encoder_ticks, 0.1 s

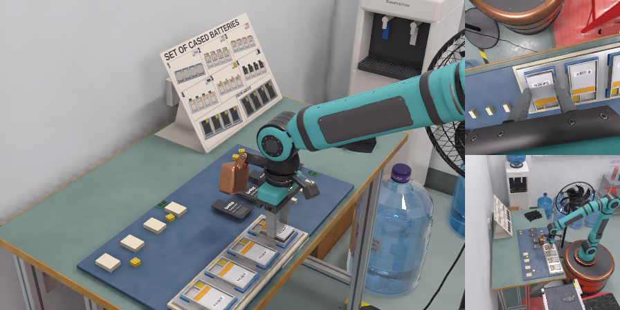R joints -1 -9 130 0 60 1, 502 7 54, 0 1 -100, 1 100 1, 45. Camera 34 904 863, 47 -71 -53, -84 -55 0
2035,1941,3523,2051,2732,2065,45

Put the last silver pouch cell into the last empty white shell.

2034,1943,3528,2051,2725,2065,42
